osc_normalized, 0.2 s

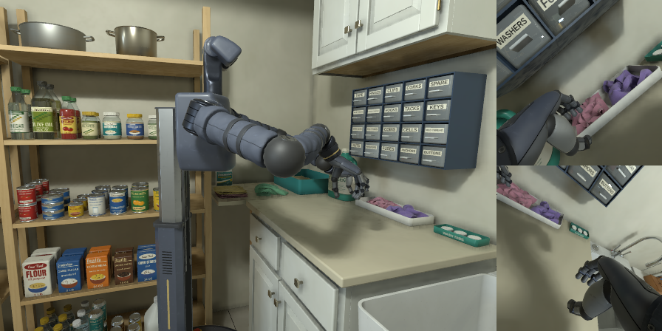R 527 -129 1068, 0 0 -100, 100 7 0, 43, tips 15 18 124, 21 76 125, 4 76 125, -13 76 122, -28 78 109. L 685 255 996, 41 10 -91, -88 -21 -42, 47, tips 15 -16 124, 21 -78 126, 4 -78 125, -13 -79 122, -28 -80 109. Base. Camera 288 -1078 1286, -9 99 -13, 100 10 1

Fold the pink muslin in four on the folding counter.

[0.000, 0.000, 0.000, 0.000, 0.000, 0.000, 0.10, 0.000, 0.000, 0.000, 0.000, 0.000, 0.000, 0.000, 0.000, 0.000, 0.000, 0.000, 0.000, 0.000, 0.000, 0.000, 0.100, 0.004, -0.007, 0.000, 0.000, -0.028, 0.18, 0.000, -0.045, 0.000, 0.000, 0.025, 0.000, 0.000, 0.013, 0.000, 0.000, 0.019, 0.000, 0.000, 0.014, 0.000, 0.000, 0.000, 0.000]
